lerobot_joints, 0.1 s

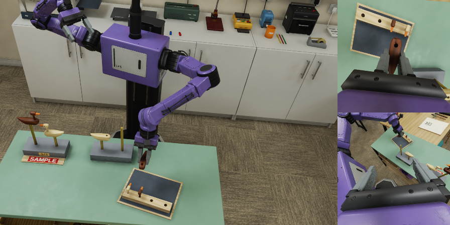R joints 149 78 92 124 116 88 -25, 311 -153 1283, 34 73 -59, 90 -44 -2, 94. L joints 122 48 51 94 74 72 30, 609 283 936, 34 4 -94, 14 -99 0, 26. Torso joints 696. Base. Camera 1422 572 2015, -72 -18 -67, -32 94 9
{"right_j1.pos": 148.6, "right_j2.pos": 78.4, "right_j3.pos": 91.7, "right_j4.pos": 124.3, "right_j5.pos": 115.9, "right_j6.pos": 87.6, "right_j7.pos": -24.7, "right_grip.pos": 100, "left_j1.pos": 121.8, "left_j2.pos": 48.0, "left_j3.pos": 51.2, "left_j4.pos": 94.3, "left_j5.pos": 74.3, "left_j6.pos": 72.2, "left_j7.pos": 30.5, "left_grip.pos": 27, "t1.pos": 695.6, "forward.pos": 0.0, "left.pos": 0.0, "turn_left.pos": 0.0}

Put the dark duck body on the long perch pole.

{"right_j1.pos": 148.6, "right_j2.pos": 78.5, "right_j3.pos": 91.7, "right_j4.pos": 124.4, "right_j5.pos": 115.9, "right_j6.pos": 87.6, "right_j7.pos": -24.6, "right_grip.pos": 100, "left_j1.pos": 123.2, "left_j2.pos": 49.5, "left_j3.pos": 52.3, "left_j4.pos": 96.4, "left_j5.pos": 76.9, "left_j6.pos": 71.8, "left_j7.pos": 20.5, "left_grip.pos": 0, "t1.pos": 695.6, "forward.pos": 0.1, "left.pos": 0.0, "turn_left.pos": 0.0}
